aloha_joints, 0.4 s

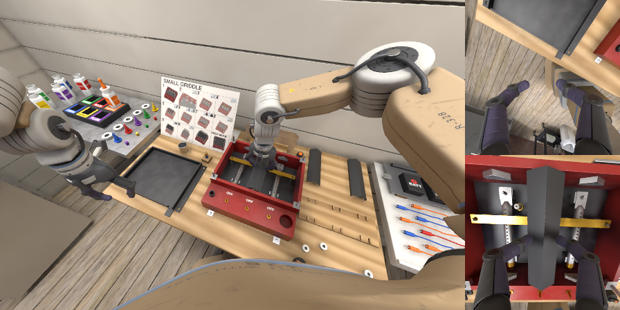R joints 98 11 -118 86 -67 2 -75, 436 -178 945, 11 -10 -99, -50 -86 3, 38, tips 0 -24 144, 0 30 146. L joints 126 38 -125 126 -64 15 -97, 326 272 1054, 0 0 -100, 0 -100 0, 44, tips 0 31 146, 0 -30 147. Torso joints 592. Base. Camera 94 -11 1457, 63 -10 -77, -15 -99 0
[2.193, 0.655, -2.189, 2.192, -1.123, 0.265, -1.695, 0.35, 0.000, 0.031, 0.146, 0.000, -0.030, 0.147, 1.712, 0.185, -2.066, 1.504, -1.176, 0.026, -1.301, 0.30, 0.000, -0.024, 0.144, 0.000, 0.030, 0.146, 0.592, 0.000, 0.000, 0.000]

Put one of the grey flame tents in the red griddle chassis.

[2.193, 0.655, -2.189, 2.192, -1.123, 0.265, -1.695, 0.35, 0.000, 0.031, 0.146, 0.000, -0.031, 0.146, 1.692, 0.181, -2.074, 1.492, -1.163, 0.013, -1.306, 0.18, 0.000, 0.007, 0.129, 0.000, -0.019, 0.119, 0.592, 0.000, 0.000, 0.000]
